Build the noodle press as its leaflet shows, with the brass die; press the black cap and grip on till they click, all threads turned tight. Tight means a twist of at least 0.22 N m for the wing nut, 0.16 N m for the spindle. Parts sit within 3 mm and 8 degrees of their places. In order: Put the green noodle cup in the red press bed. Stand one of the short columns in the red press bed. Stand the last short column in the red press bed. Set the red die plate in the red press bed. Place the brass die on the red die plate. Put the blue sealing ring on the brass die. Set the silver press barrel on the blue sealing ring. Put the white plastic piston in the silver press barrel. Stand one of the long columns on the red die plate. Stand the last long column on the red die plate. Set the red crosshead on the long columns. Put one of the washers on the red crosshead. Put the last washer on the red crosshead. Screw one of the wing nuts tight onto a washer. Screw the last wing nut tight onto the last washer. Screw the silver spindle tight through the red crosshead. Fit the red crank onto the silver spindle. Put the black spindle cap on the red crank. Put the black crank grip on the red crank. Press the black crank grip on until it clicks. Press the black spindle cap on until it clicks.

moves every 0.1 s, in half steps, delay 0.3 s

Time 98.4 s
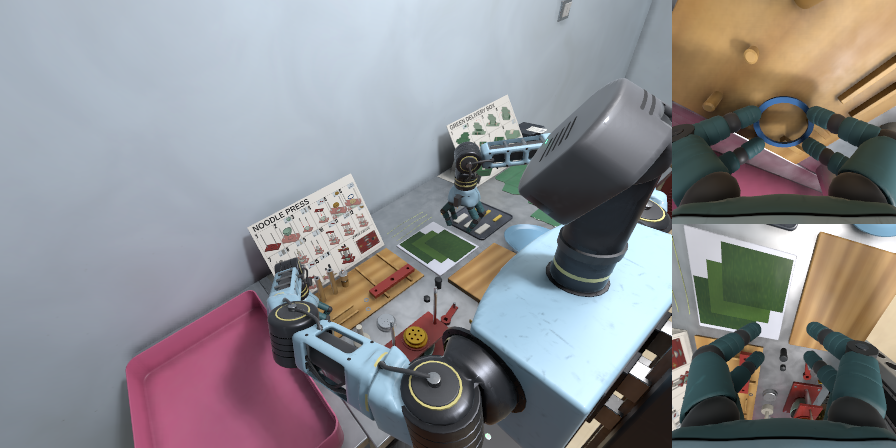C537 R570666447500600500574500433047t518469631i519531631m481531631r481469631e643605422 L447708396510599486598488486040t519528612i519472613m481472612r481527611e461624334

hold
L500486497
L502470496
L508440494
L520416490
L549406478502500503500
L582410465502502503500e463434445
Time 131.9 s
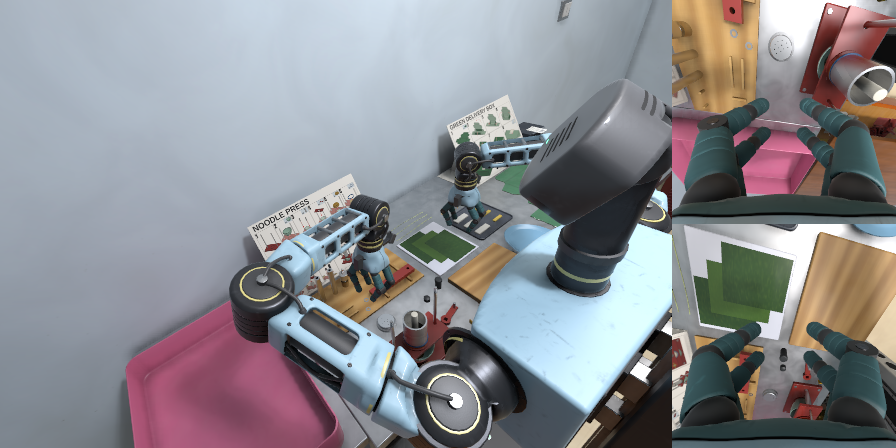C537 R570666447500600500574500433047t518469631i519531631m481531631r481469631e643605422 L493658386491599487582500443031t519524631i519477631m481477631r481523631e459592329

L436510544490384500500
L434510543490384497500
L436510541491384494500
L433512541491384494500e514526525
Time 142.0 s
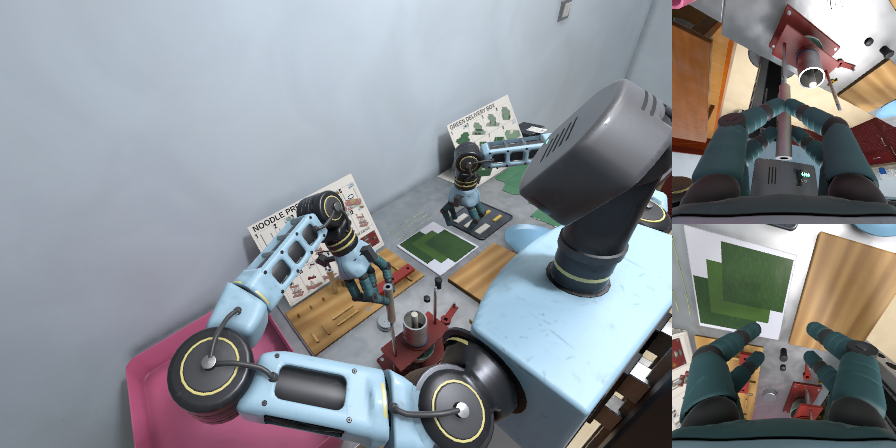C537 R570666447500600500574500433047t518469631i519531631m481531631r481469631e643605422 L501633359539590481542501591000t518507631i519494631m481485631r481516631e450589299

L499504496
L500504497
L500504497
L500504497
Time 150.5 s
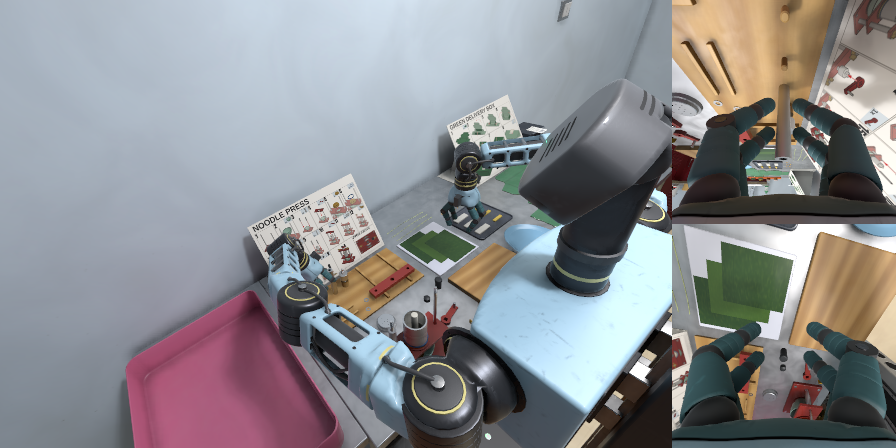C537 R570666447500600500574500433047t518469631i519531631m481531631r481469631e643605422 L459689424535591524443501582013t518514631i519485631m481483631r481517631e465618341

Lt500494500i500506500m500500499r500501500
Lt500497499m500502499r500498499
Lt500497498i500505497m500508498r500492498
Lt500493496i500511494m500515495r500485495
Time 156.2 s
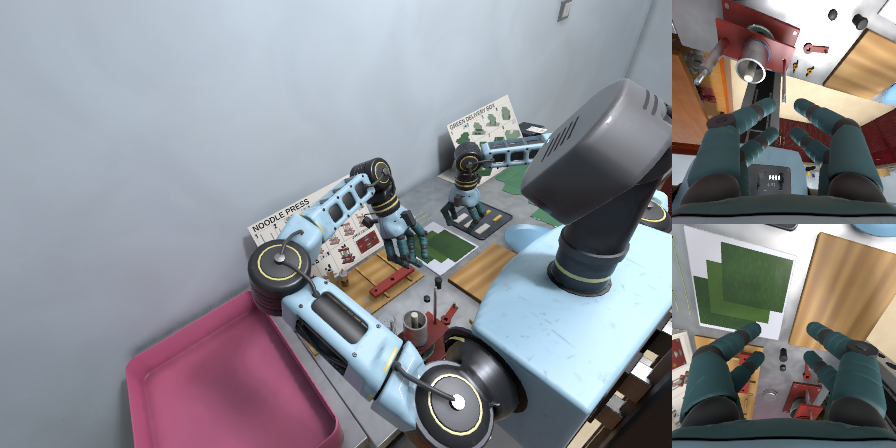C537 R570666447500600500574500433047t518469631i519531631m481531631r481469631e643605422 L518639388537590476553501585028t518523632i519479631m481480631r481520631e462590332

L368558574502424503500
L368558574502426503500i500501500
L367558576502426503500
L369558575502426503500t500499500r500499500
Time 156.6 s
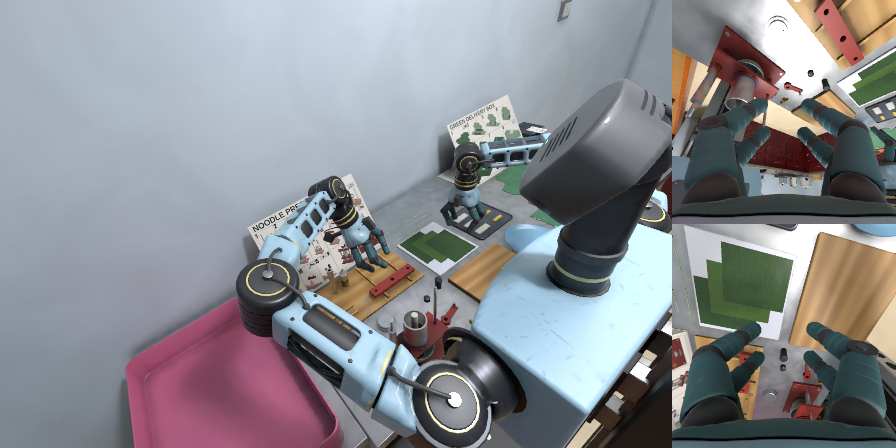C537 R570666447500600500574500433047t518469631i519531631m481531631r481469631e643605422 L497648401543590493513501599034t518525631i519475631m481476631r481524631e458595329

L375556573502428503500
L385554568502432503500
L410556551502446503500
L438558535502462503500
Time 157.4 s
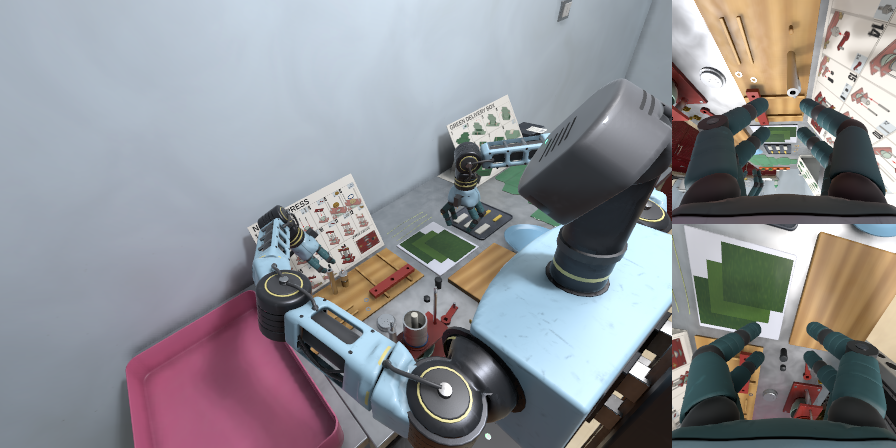C537 R570666447500600500574500433047t518469631i519531631m481531631r481469631e643605422 L460668423536590523445501583032t518524631i519476631m481476631r481523631e462608337

L503504498
hold
hold
L500498497
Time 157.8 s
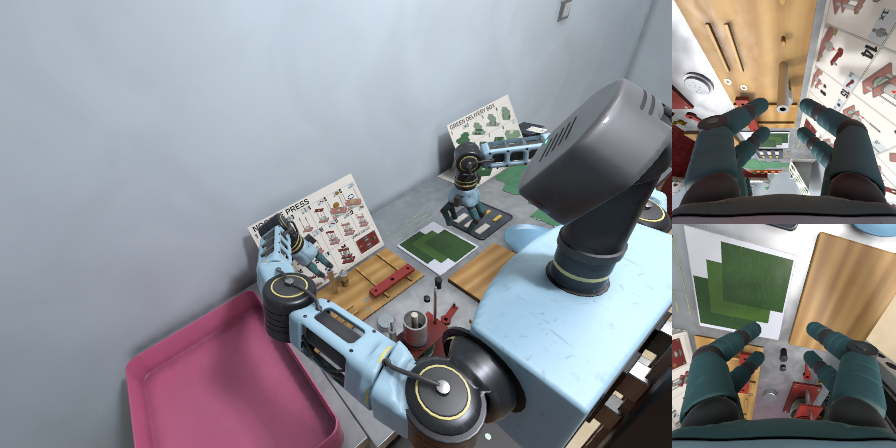C537 R570666447500600500574500433047t518469631i519531631m481531631r481469631e643605422 L459672424535591524443500582032t518524631i519476631m481476631r481523631e462609338

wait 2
L502512496
L504526495
L502546493
L501556494
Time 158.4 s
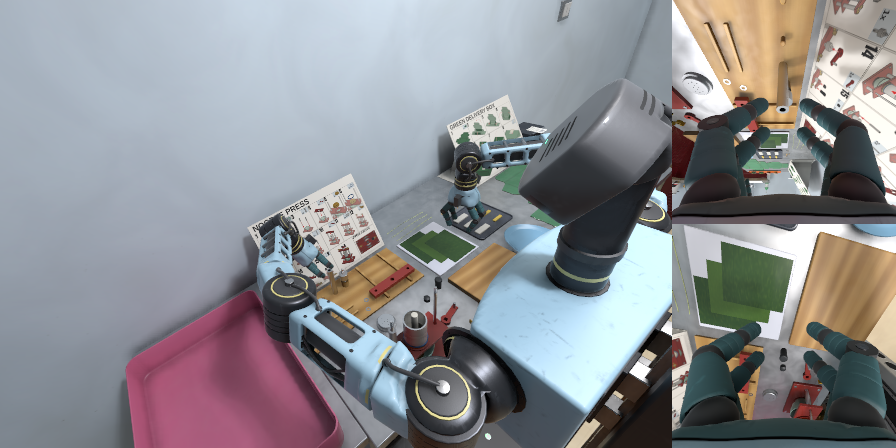C537 R570666447500600500574500433047t518469631i519531631m481531631r481469631e643605422 L459672424534591524443500582032t518524631i519476631m481476631r481523631e462610338

L500562497
L502560496
L502550496
L500534497
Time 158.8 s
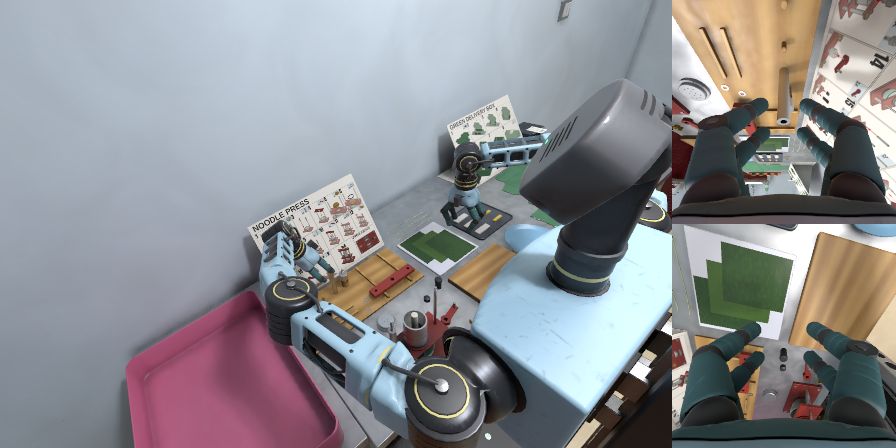C537 R570666447500600500574500433047t518469631i519531631m481531631r481469631e643605422 L459680424535591524443500582032t518524631i519476631m481476631r481523631e463614339

L500518497
L500506497
hold
Lt500494500i500506500m500505500r500495500
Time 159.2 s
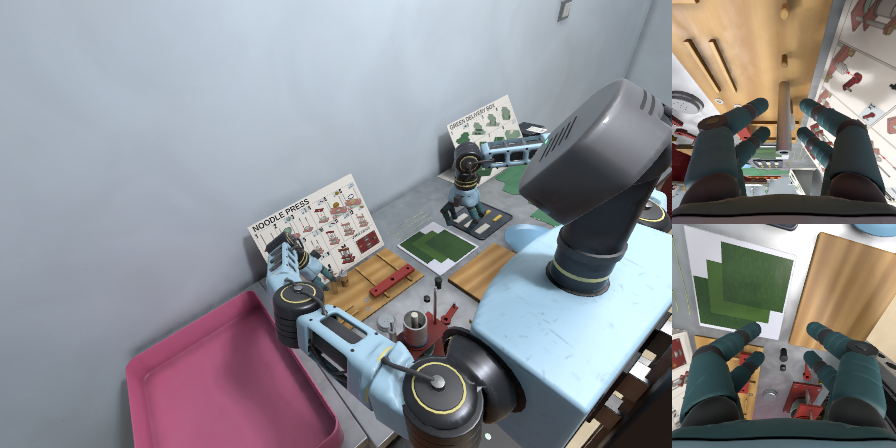C537 R570666447500600500574500433047t518469631i519531631m481531631r481469631e643605422 L459688424535591524443500582032t518524631i519476631m481476631r481523631e465618340

hold
Lt500494500i500506500m500505500r500495500
Lt500494500i500506500m500505500r500495500
Lt500494500i500506500m500505500r500495500
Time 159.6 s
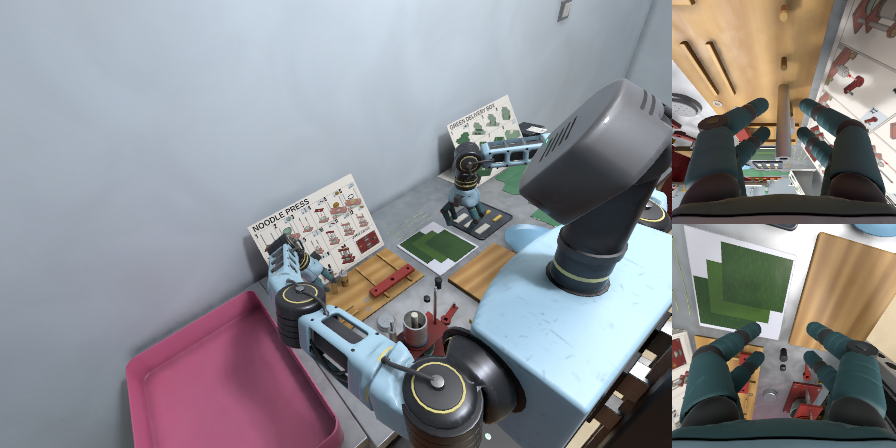C537 R570666447500600500574500433047t518469631i519531631m481531631r481469631e643605422 L459689424535591524443500582026t518521631i519478631m481478631r481521631e465618340

Lt500494500i500506500m500505500r500495500
Lt500494500i500506500m500505500r500495500
Lt500494500i500506500m500500499r500500499
Lt500494499i500506499m500500499r500500499
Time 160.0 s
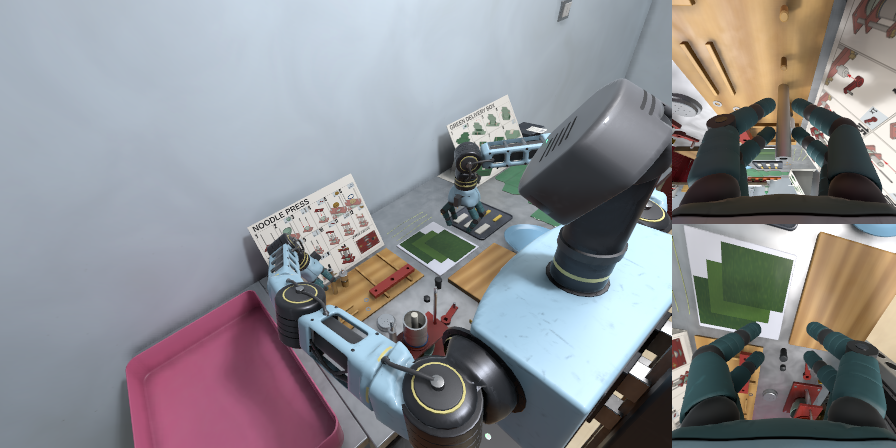C537 R570666447500600500574500433047t518469631i519531631m481531631r481469631e643605422 L459689424534591524443500582012t518514632i519485631m481483631r481516631e465618340

Lt500495499i500506499
Lt500498499i500503499m500505499r500495499
Lt500495497i500508496m500511496r500489496
Lt500498499i500504498m500507499r500494499
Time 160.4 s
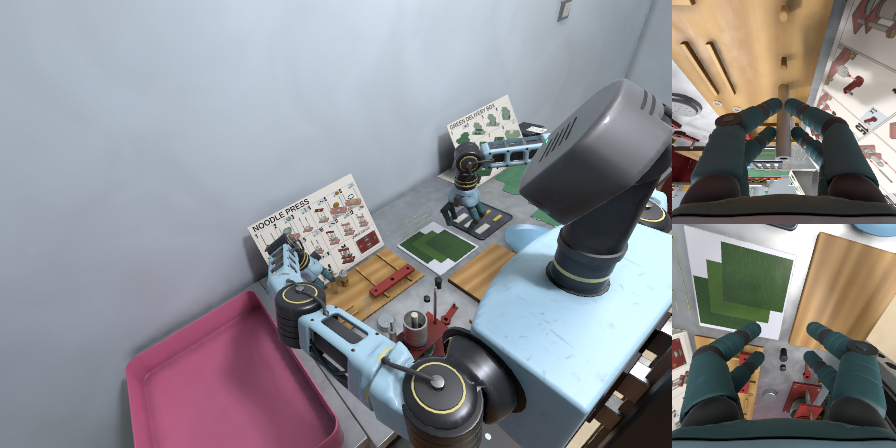C537 R570666447500600500574500433047t518469631i519531631m481531631r481469631e643605422 L459689424534591524443500582000t518507631i519492631m481483631r481516631e465618340

Lm500506498r500494498
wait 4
L502498496
hold
hold
hold
L502484496
L502470496
L502456496e494470499
L502448496e494468499
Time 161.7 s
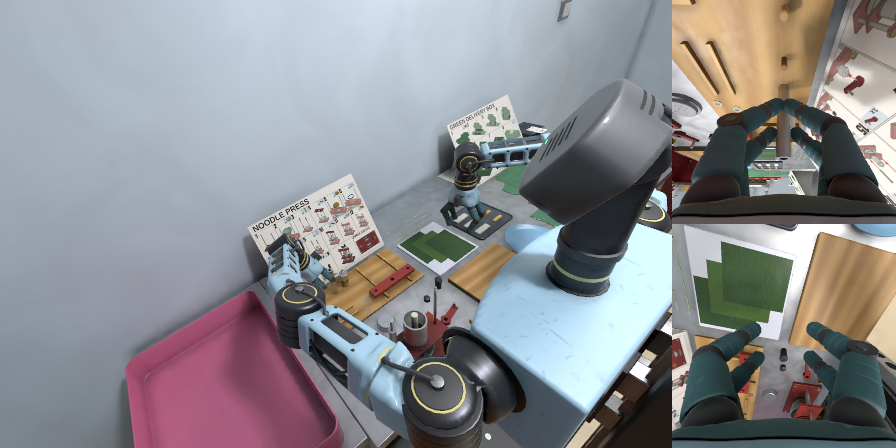C537 R570666447500600500574500433047t518469631i519531631m481531631r481469631e643605422 L460689424534591524443500582000t518506631i519493631m481485631r481515631e464618340

L501442494
L505434494500504500500
L522428483500514500500
L544424472500526500500
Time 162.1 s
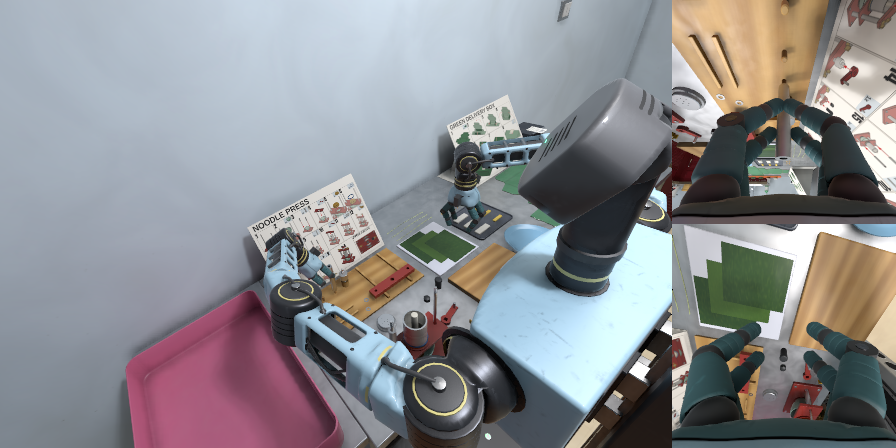C537 R570666447500600500574500433047t518469631i519531631m481531631r481469631e643605422 L460682424534591524443500582000t518506631i519493631m481485631r481515631e463613339

L575420453499542498500
L600418436499556498500
L617418426499566498500
L624418422500572500500
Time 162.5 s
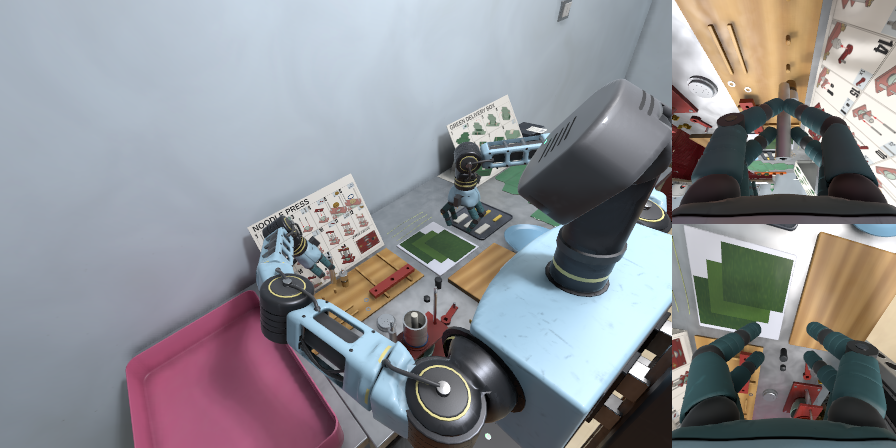C537 R570666447500600500574500433047t518469631i519531631m481531631r481469631e643605422 L464671421536591521450500587000t518506631i519493631m481485631r481515631e460605334

L626416421500574497500
L626416421499574498500e507456492
L626416421499574498500e514456502
L629418422499574498500e521456511
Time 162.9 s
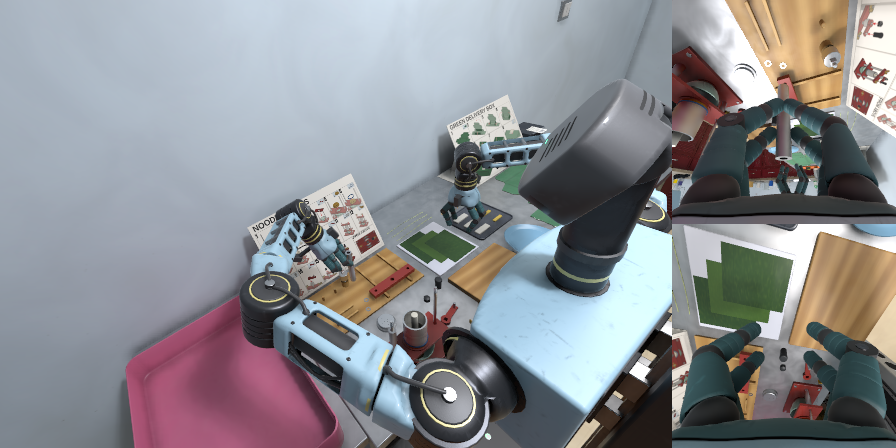C537 R570666447500600500574500433047t518469631i519531631m481531631r481469631e643605422 L483657410541591507484499599000t518506631i519493631m481485631r481515631e457597329

L629416422499574498500
L629418422499572498500
L623420424499570498500
L612428429498564497500
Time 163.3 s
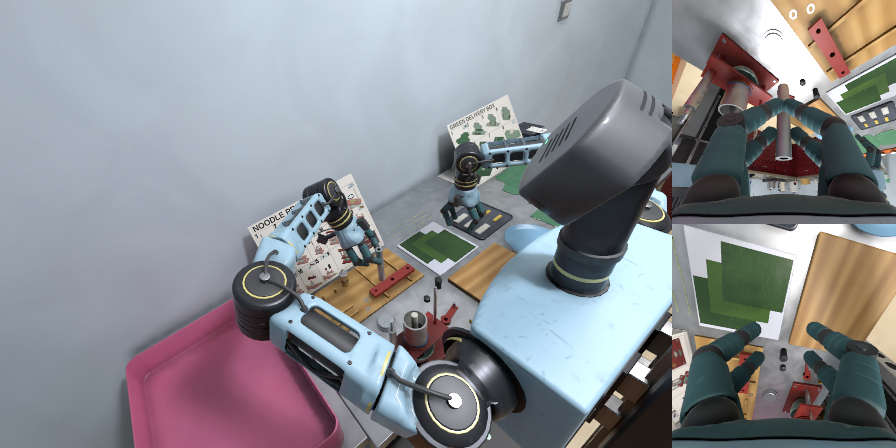C537 R570666447500600500574500433047t518469631i519531631m481531631r481469631e643605422 L504644397540591490526499597000t518506631i519493631m481485631r481515631e460589329

L590452444498552497500
L566480457499538498500
L539508475499522498500
L517524487
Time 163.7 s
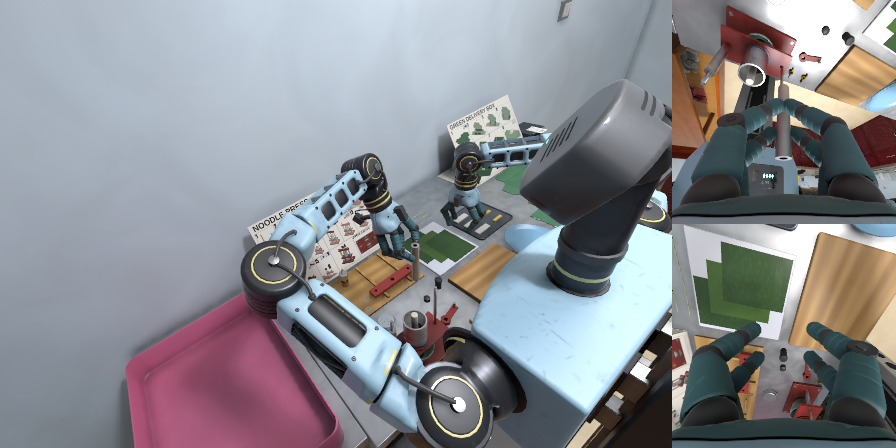C537 R570666447500600500574500433047t518469631i519531631m481531631r481469631e643605422 L523631385533591475560500580000t518506631i519493631m481485631r481515631e465584334

L505524494
hold
L500506497
hold
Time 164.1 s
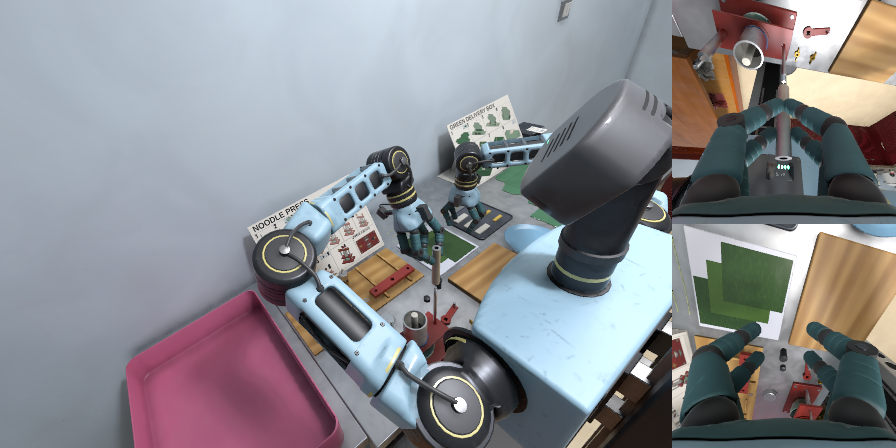C537 R570666447500600500574500433047t518469631i519531631m481531631r481469631e643605422 L530632381530591471570500571000t518506631i519493631m481485631r481515631e467585336

hold
L499500496
hold
hold
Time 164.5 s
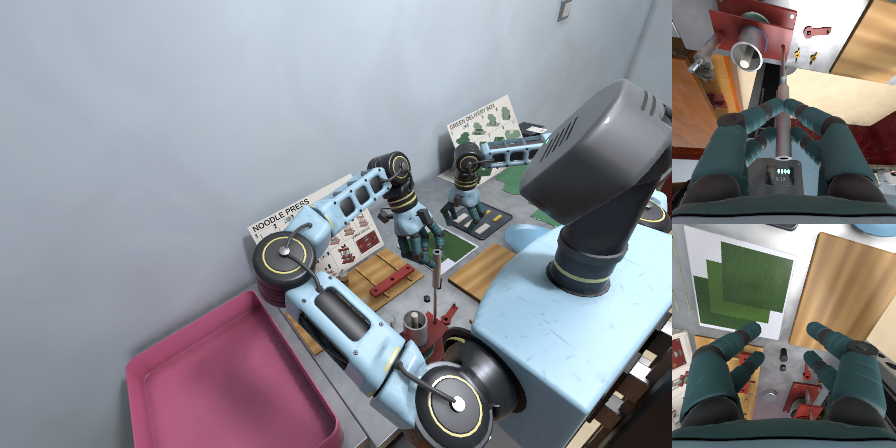C537 R570666447500600500574500433047t518469631i519531631m481531631r481469631e643605422 L530633381530591471570500571000t518506631i519493631m481485631r481515631e467585336

hold
hold
hold
hold
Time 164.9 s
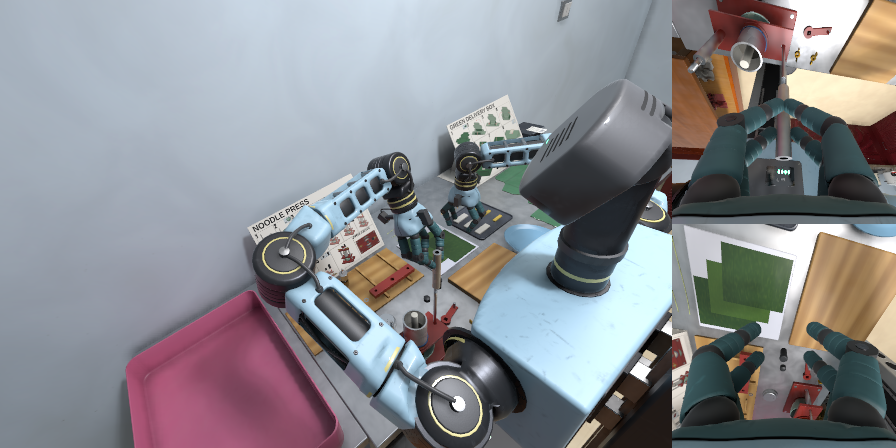C537 R570666447500600500574500433047t518469631i519531631m481531631r481469631e643605422 L530634381530591471570500571000t518506631i519493631m481485631r481515631e467585336

L499500498
hold
L498502497
L498502497
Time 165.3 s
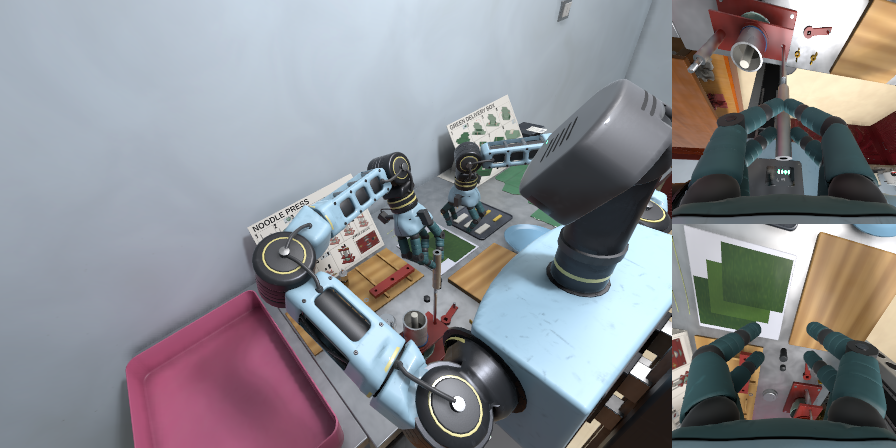C537 R570666447500600500574500433047t518469631i519531631m481531631r481469631e643605422 L530634381530591471570500571000t518506631i519493631m481485631r481515631e467585336

L498504497
L500504497
L500504497
L500504497
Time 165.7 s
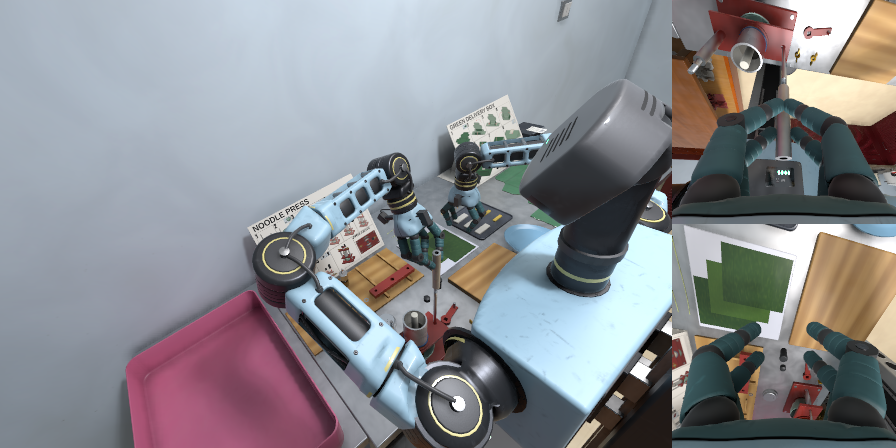C537 R570666447500600500574500433047t518469631i519531631m481531631r481469631e643605422 L530634381530591471570500571000t518506631i519493631m481485631r481515631e467586336

L499504496
L499504496
L499504496
hold
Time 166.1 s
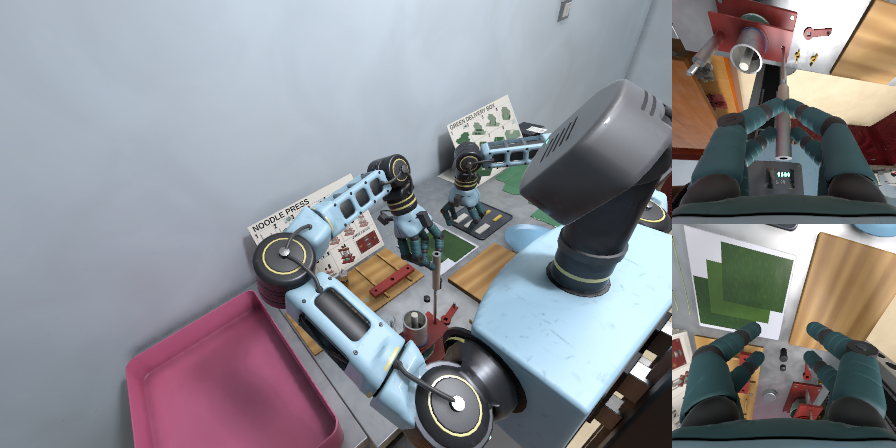C537 R570666447500600500574500433047t518469631i519531631m481531631r481469631e643605422 L530635381530591471570500571000t518506631i519493631m481485631r481515631e466586336

hold
hold
L499518498e500504503
L499540498e498512504
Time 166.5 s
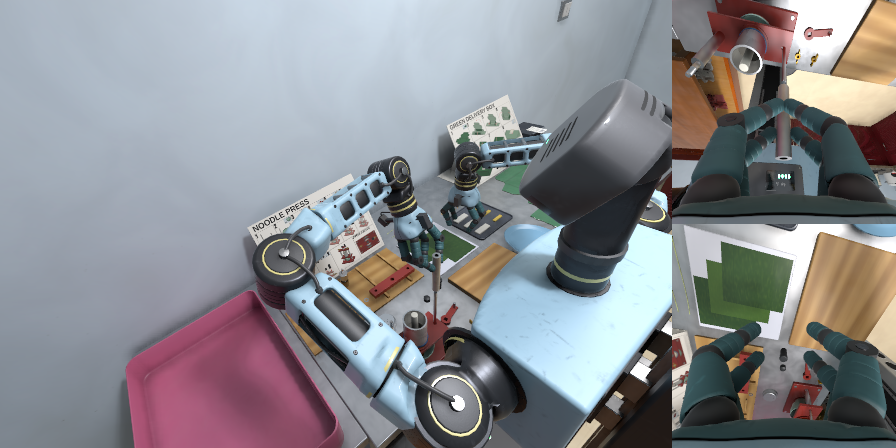C537 R570666447500600500574500433047t518469631i519531631m481531631r481469631e643605422 L530636381530591471570500571000t518506631i519493631m481485631r481515631e466586336

L500564497e495522506
L499578496i500503498e493532508
L499586496e492538509
L498590497502500499500e496538511
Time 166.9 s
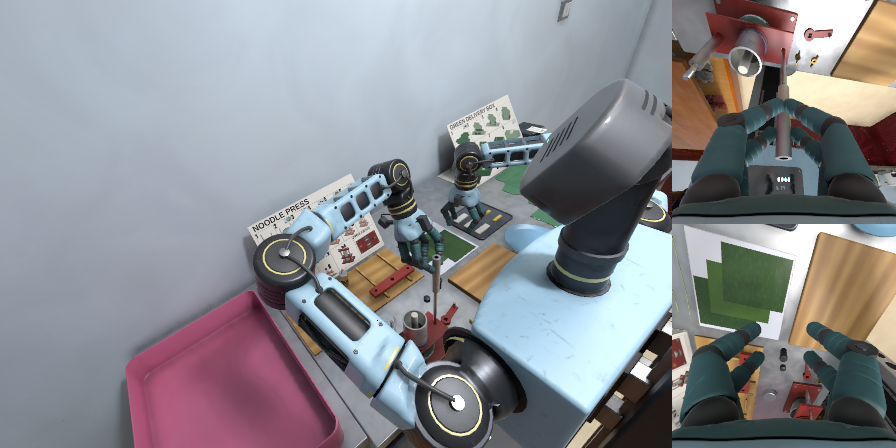C537 R570666447500600500574500433047t518469631i519531631m481531631r481469631e643605422 L530640381530591470570500571000t518506631i519493631m481485631r481515631e466588337

L500592497
L500590497
L500578497
L499564496
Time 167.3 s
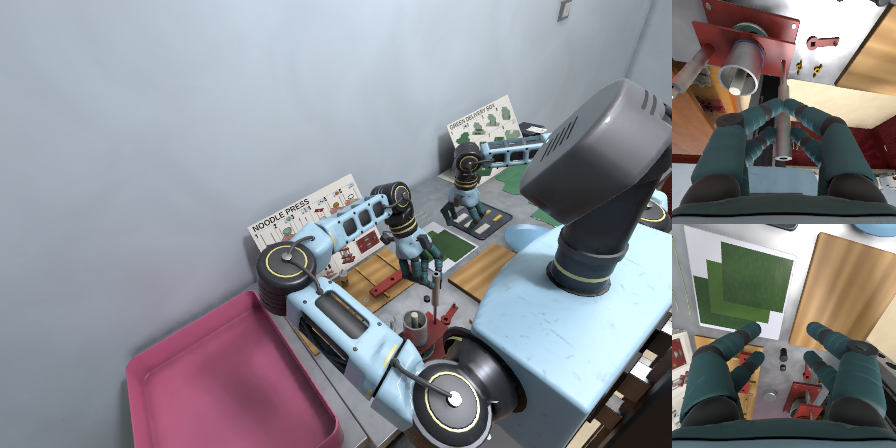C537 R570666447500600500574500433047t518469631i519531631m481531631r481469631e643605422 L530655381530591470570500571000t518506631i519493630m481485631r481515631e465594338

L499548496
L499532496
L499518498
hold
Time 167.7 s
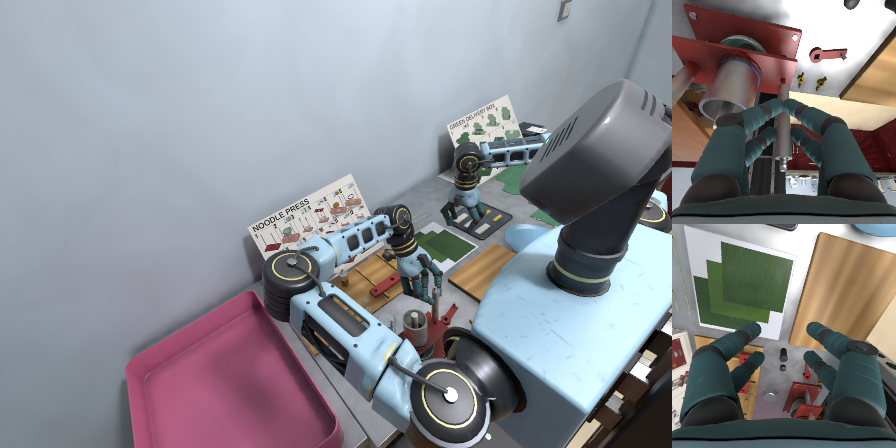C537 R570666447500600500574500433047t518469631i519531631m481531631r481469631e643605422 L530668381531591471570499571000t518506631i519493630m481485631r481515631e465600340

hold
hold
Li500503499
L499500496t500503500i500499500m500502499r500498499
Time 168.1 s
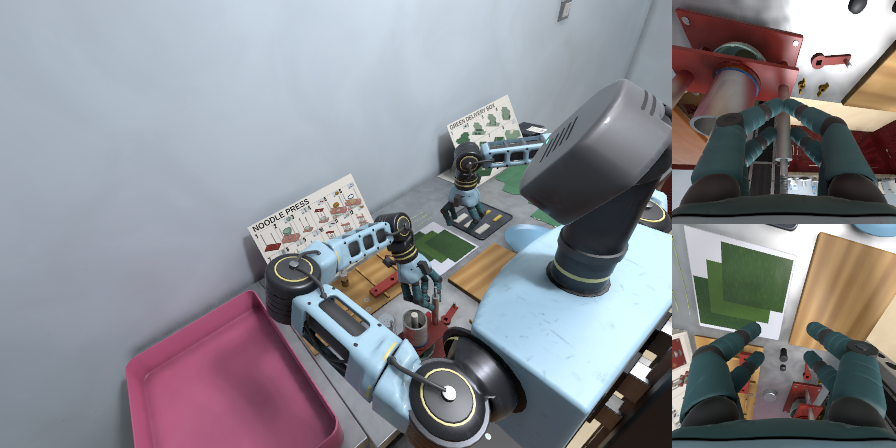C537 R570666447500600500574500433047t518469631i519531631m481531631r481469631e643605422 L530671381531591471570499571000t518506631i519493630m481485631r481514631e465601340

Lt500511500i500491501m500497500r500504500
Lt500515500i500486501m500493500r500508500
Lt500513500i500487500m500493500r500508500
Li500491500r500505500
Li500496500
hold
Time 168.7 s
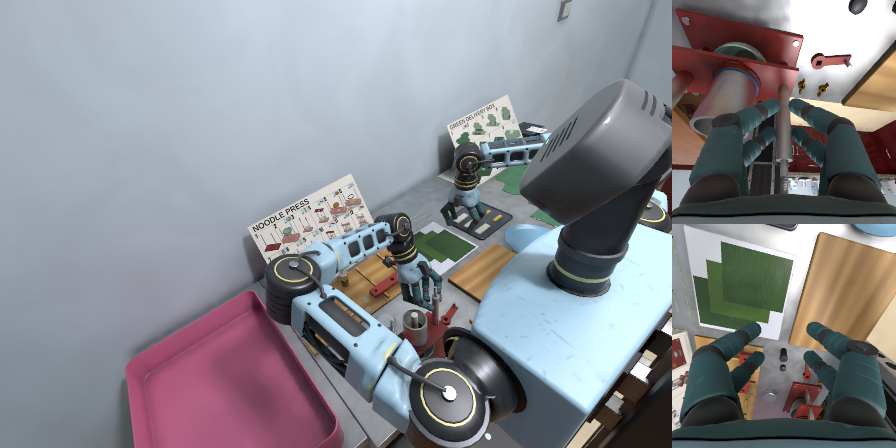C537 R570666447500600500574500433047t518469631i519531631m481531631r481469631e643605422 L530671381531591471570499571018t518518631i519484631m481481631r481519631e465601340

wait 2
L497498500
L487490510
L477482520
L476470521
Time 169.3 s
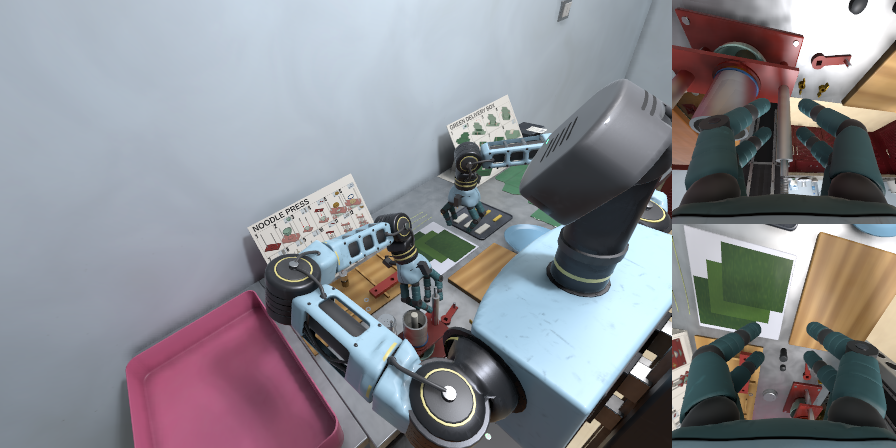C537 R570666447500600500574500433047t518469631i519531631m481531631r481469631e643605422 L530671381531591471570499571028t518522631i519478631m481477631r481522631e465601340

L479464516
L476462505501500502500
L470466500502500503500
L456474496504500505500
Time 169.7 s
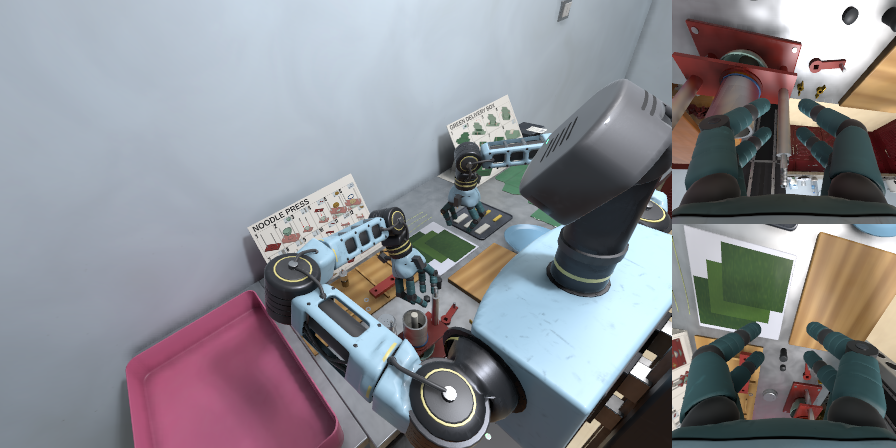C537 R570666447500600500574500433047t518469631i519531631m481531631r481469631e643605422 L526667384531591471570499571028t518522631i519478631m481477631r481523631e465600340

L444484495505500506500
L411492492508500507500
L380496491510500510500e462488444
L351498490513500513500e458488432
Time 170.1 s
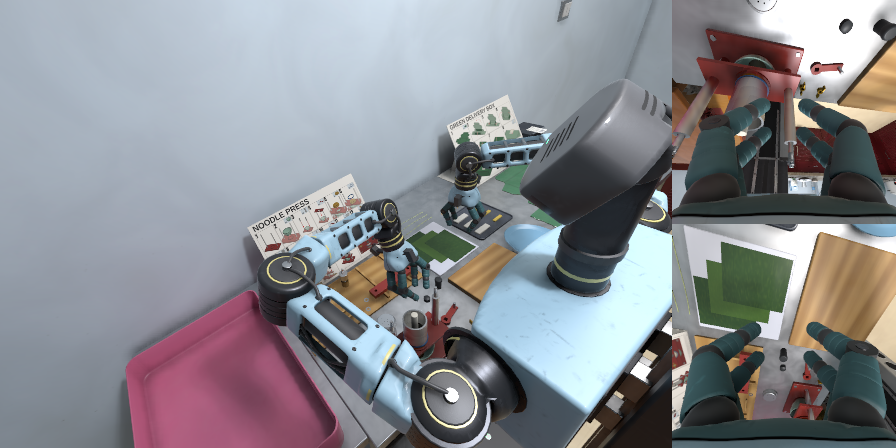C537 R570666447500600500574500433047t518469631i519531631m481531631r481469631e643605422 L520662384529592473570499571028t518522631i519478631m481477631r481523631e463597336

L339498490514500515500
L333498489513502517500
L331498490513502517500
L331498490515500519500
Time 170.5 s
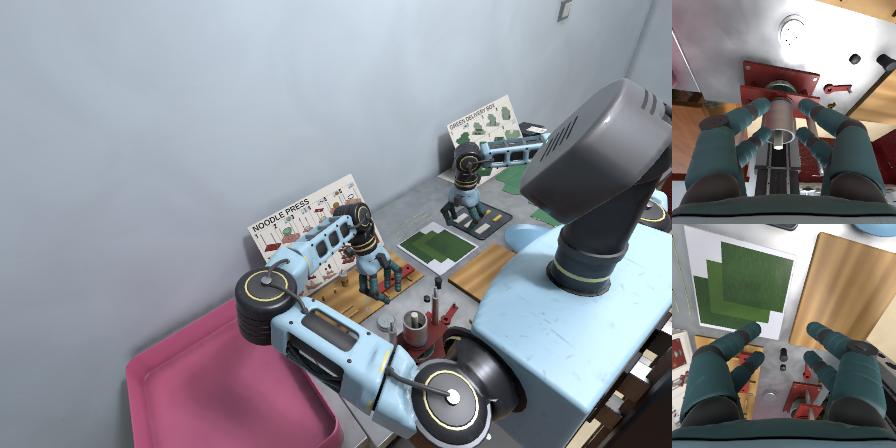C537 R570666447500600500574500433047t518469631i519531631m481531631r481469631e643605422 L498662384524595479570499572028t518522631i519478631m481477631r481523631e456596326

L331498490516500518500
L330500489516500518500e485500454
L330500489513500517500e489502463
L331500490513500517500
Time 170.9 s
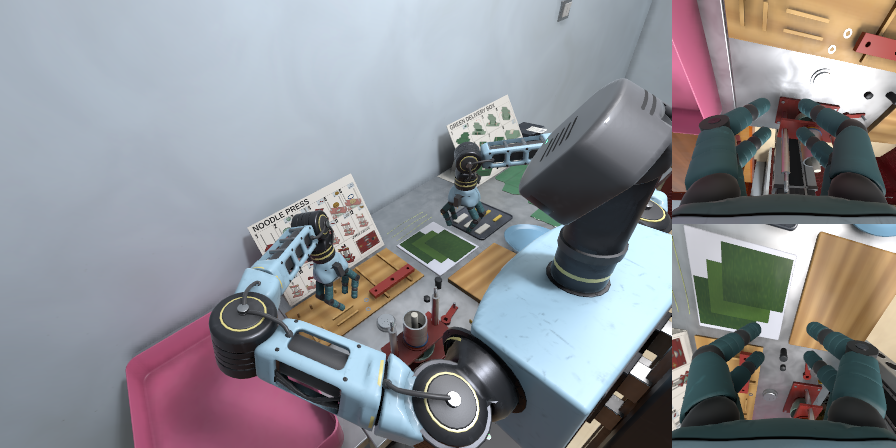C537 R570666447500600500574500433047t518469631i519531631m481531631r481469631e643605422 L470662383515598487570499571028t518522631i519478631m481477631r481523631e451596315

L336498490513500517500
L354500491512500516500
L380506491511500514500
L422518494
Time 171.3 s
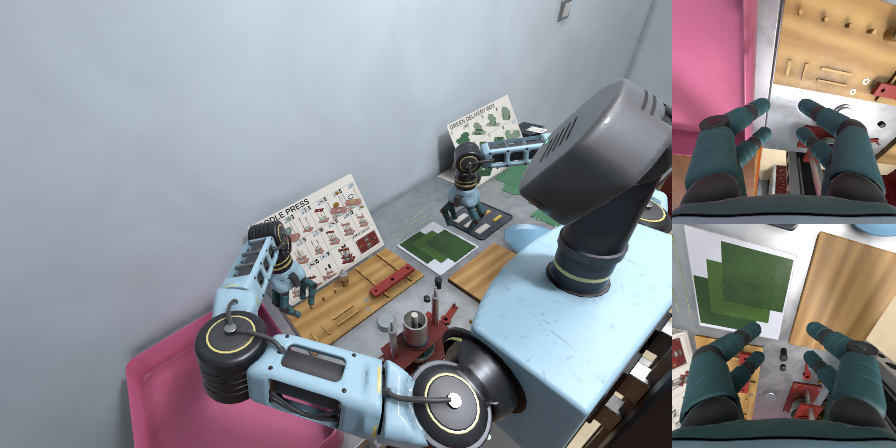C537 R570666447500600500574500433047t518469631i519531631m481531631r481469631e643605422 L442662382506600495570499571028t518522631i519478631m481477631r481523631e449597309

L458530497
L482526499
L494516499502500503500
hold
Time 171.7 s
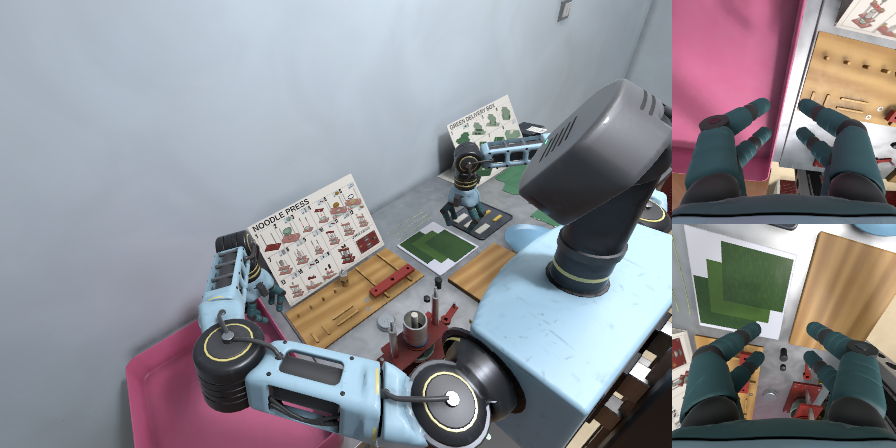C537 R570666447500600500574500433047t518469631i519531631m481531631r481469631e643605422 L425664381501600499570500571028t518522631i519478631m481477631r481523631e448600308

hold
hold
hold
hold
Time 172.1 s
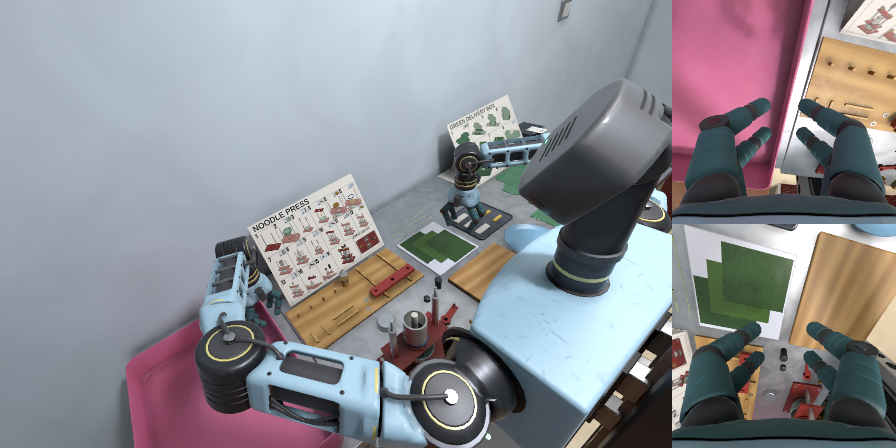C537 R570666447500600500574500433047t518469631i519531631m481531631r481469631e643605422 L425667381500600500570500571028t518522631i519478631m481477631r481523631e448601308

hold
L502498499
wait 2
R481506492500502500500
R455516484500506500500
R417532473500510500500
R385544465500512500500 L500500500
R362550457500514500500
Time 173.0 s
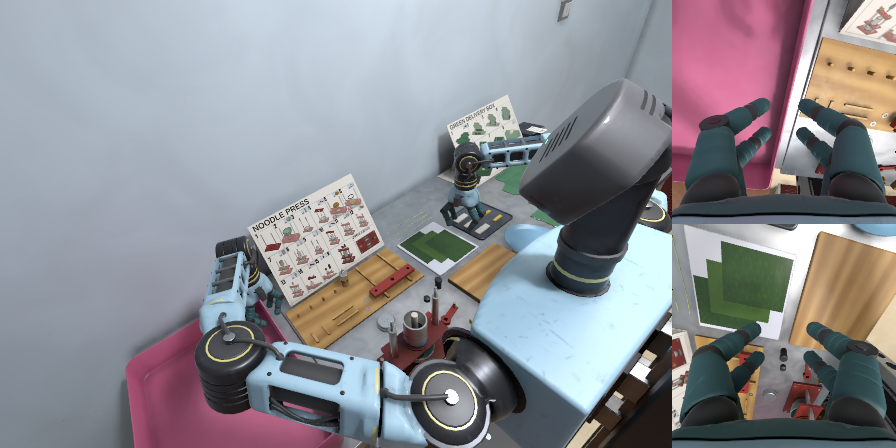C537 R569667446500600500574500432047t518469631i519531631m481531631r481469631e641604424 L425666381500600500570500571028t518522631i519478631m481477631r481523631e448601308

R352554452501516502500e351510529
R350556451501516502500
R351556450501516502500
R354556453501516502500
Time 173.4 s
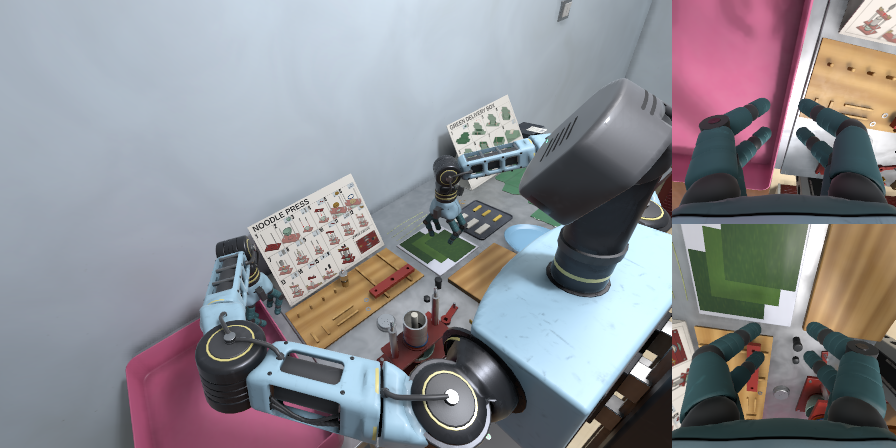C537 R550674441501600500569499427047t518469631i519531631m481531631r481469631e621606430 L424667381500600500570500571028t518522631i519478631m481477631r481523631e448601308

R362554455501516502500
R389558464502514503500
R421558472502510503500
R458552484
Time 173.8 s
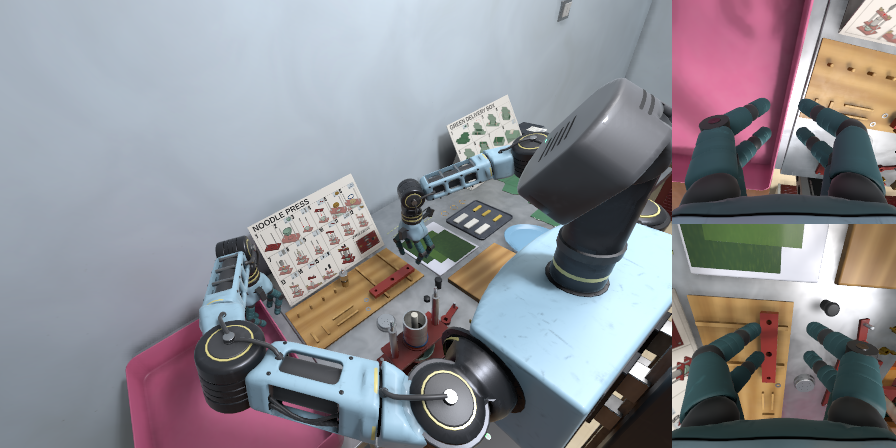C537 R525683433502600499562499421047t518469631i519531631m481531631r481469631e596610429 L424667381500600500570500571028t518522631i519478631m481477631r481523631e448600308

R484542492
R499526498
R503514500
hold
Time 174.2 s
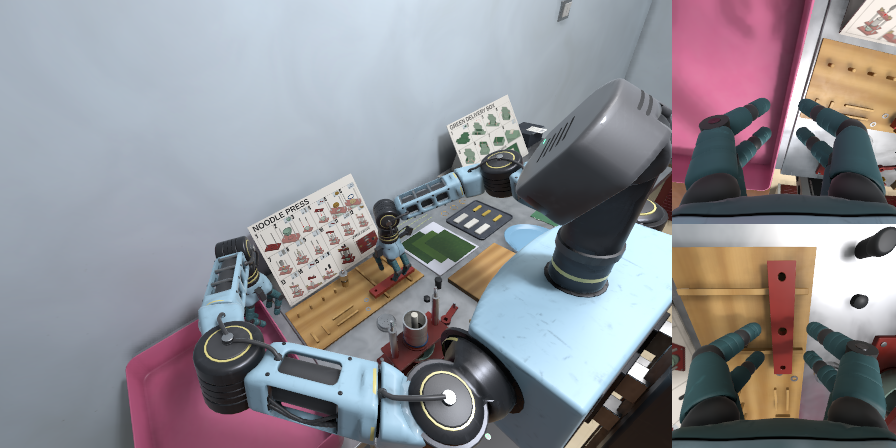C537 R512693429501600500557499418047t518469631i519531631m481531631r481469631e585616425 L424667381500600500570500571028t518522631i519478631m481477631r481523631e448600308

hold
hold
R504516502
R505530504
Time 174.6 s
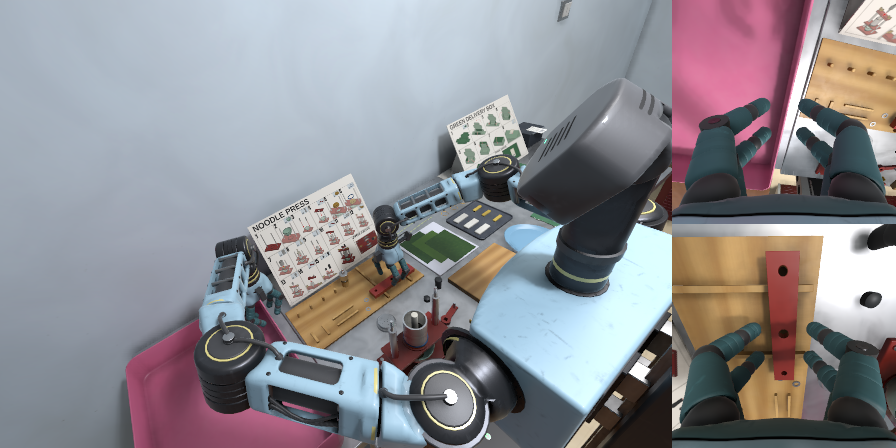C537 R511695429500600500557500418047t518469631i519531631m481531631r481469631e584617425 L424667381500600500570500571028t518522631i519478631m481477631r481523631e448600308

R505540504
R504536502
R503524500
hold
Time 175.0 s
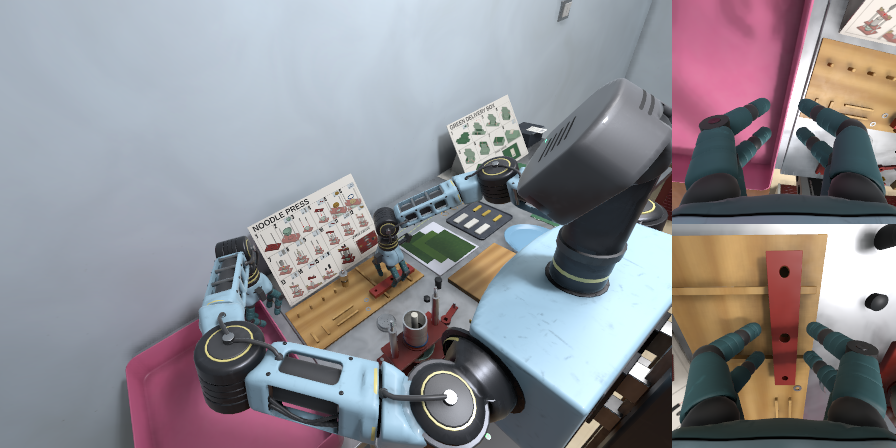C537 R512699430500600500557500418047t518469631i519531631m481531631r481469631e584619424 L424667381500600500570500571028t518522631i519478631m481477631r481523631e448600308

hold
Rt500505500i500495500m500495500r500505500
hold
Rt500505500i500495500m500495500r500505500
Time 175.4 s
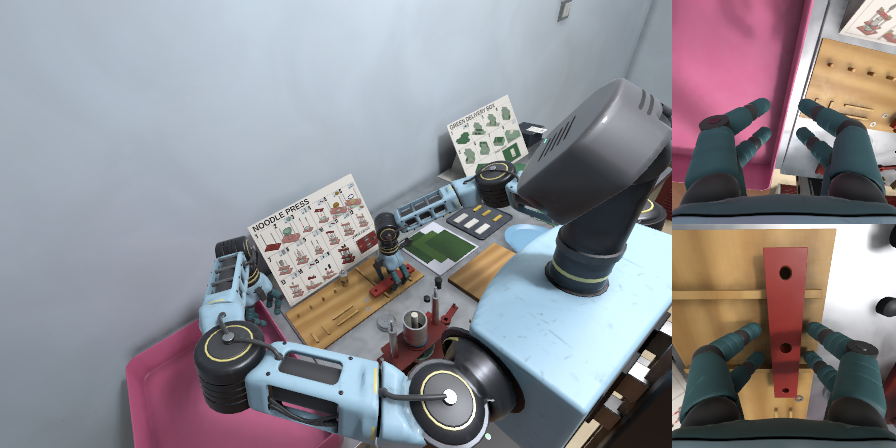C537 R512702430500600500557500418047t518469631i519531631m481531631r481469631e583620424 L424667381500600500570500571028t518522631i519478631m481477631r481523631e448600308

Rt500505500i500495500m500495500r500505500
Rt500505500i500495500m500495500r500505500
Rt500505500i500495500m500495500r500505500
Rt500505500i500495500m500495500r500505500
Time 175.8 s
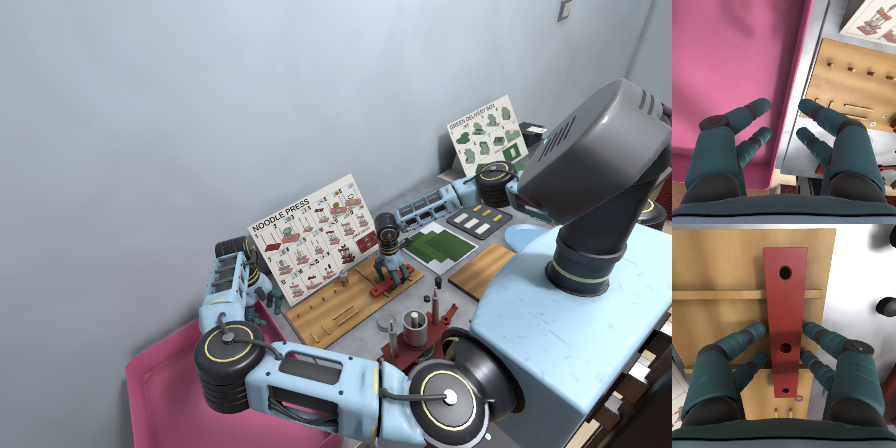C537 R512702430500600500557500418035t518475631i519526631m481526631r481474631e583620424 L424667381500600500570500571028t518522631i519478631m481477631r481523631e448600308

Rt500501500i500499500m500499500r500501500
Rt500511496i500482493m500482493r500517494
Rt500523490i500465483m500465483r500533484
Rt500530484i500456472m500456472r500543473
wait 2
R502484499
